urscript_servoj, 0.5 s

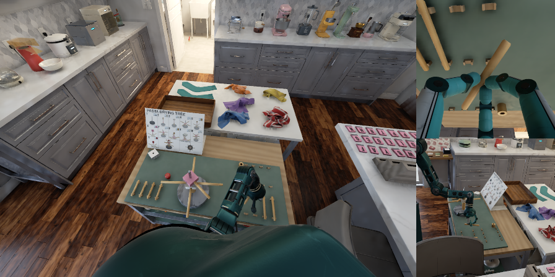R joints 65 16 77 -36 -90 -74, 209 -409 106, 13 -18 -97, 97 23 9, 6, tips 0 -18 152, 7 4 148, -7 4 148. Torso joints 775. Base. Head -35 50. Camera 93 -45 935, 52 -37 -77, -57 -82 0
servoj([1.1272, 0.2708, 1.3489, -0.6357, -1.5749, -1.2969])
rq_move(244)
set_thumb([0.000, -0.018, 0.152])
set_index([0.007, 0.004, 0.148])
set_middle([-0.007, 0.004, 0.148])
set_torso([0.775])
set_base([0.000, 0.000, 0.0000])
set_head([-0.6118, 0.8746])

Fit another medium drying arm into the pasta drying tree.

servoj([0.9518, 0.3235, 1.4019, -0.4710, -1.8488, -0.6640])
rq_move(255)
set_thumb([0.000, -0.003, 0.145])
set_index([-0.004, -0.003, 0.141])
set_middle([0.002, -0.001, 0.142])
set_base([0.000, 0.000, -0.0005])
